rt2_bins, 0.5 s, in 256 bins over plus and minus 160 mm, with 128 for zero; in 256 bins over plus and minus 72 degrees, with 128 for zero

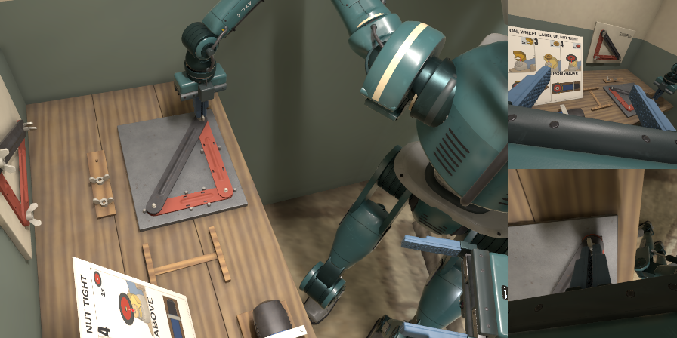R 163 -593 872, 0 0 -100, -89 45 0, 4. L 400 -17 1138, 44 -89 -9, -90 -44 4, 110. Base. Camera 738 -83 1679, -52 -30 -80, -60 79 9

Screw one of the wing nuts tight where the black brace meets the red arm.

0 128 128 128 128 128 127 219 128 128 128 128 128 128 0 128 128 128
